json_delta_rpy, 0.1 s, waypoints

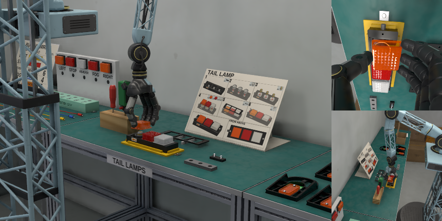R 467 -18 95, -4 -7 -100, 100 0 -4, 50, tips 0 -38 175, 30 35 178, 0 35 178, -30 35 178. Camera -1049 -1587 669, 71 67 -24, 69 -73 0

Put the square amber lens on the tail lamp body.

{"arm": {"position": {"x": -8.5, "y": 0.2, "z": -16.0}, "rotation": {"roll": 0.0, "pitch": 0.7, "yaw": -0.5}, "grip": 0.23, "thumb": {"thumb_x": 0.0, "thumb_y": 15.6, "thumb_z": -3.8}, "index": {"index_x": 0.0, "index_y": -7.6, "index_z": -1.9}, "middle": {"middle_x": 0.0, "middle_y": -8.8, "middle_z": -1.8}, "ring": {"ring_x": 0.0, "ring_y": -9.5, "ring_z": -1.9}}}
